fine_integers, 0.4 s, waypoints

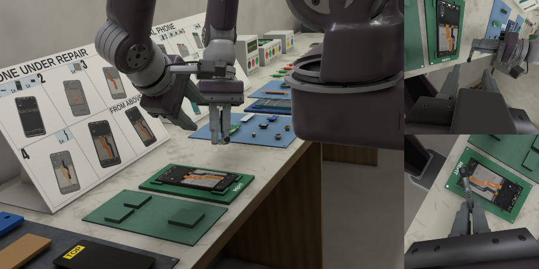R 390 -103 71, -14 41 -90, 78 61 15, 11. L 370 28 175, 1 -74 -67, 1 -67 74, 44. Base. Camera -75 730 428, 49 -80 -34, -87 -49 -9
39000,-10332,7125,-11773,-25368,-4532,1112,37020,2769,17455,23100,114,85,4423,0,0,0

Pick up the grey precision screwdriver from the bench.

38145,-8712,8431,-14581,-22496,-5649,0,37034,2792,17446,23099,118,79,4423,8,9,1
